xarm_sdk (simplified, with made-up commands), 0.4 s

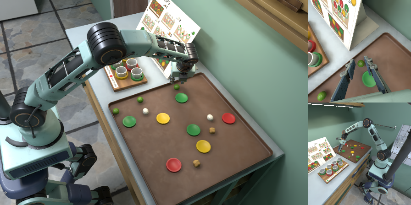R 653 60 64, 18 39 -90, 91 -42 0, 36. Base. Camera 135 -652 918, 31 57 -76, 89 -45 4
arm.set_servo_cartesian([653.4, 60.3, 63.8, -179.9, -25.7, 65.1])
arm.set_gripper_position(221)
base.move(0.0, 0.0, 0.0)

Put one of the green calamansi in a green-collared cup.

arm.set_servo_cartesian([652.7, 60.4, 41.7, -180.0, -25.7, 65.1])
arm.set_gripper_position(147)
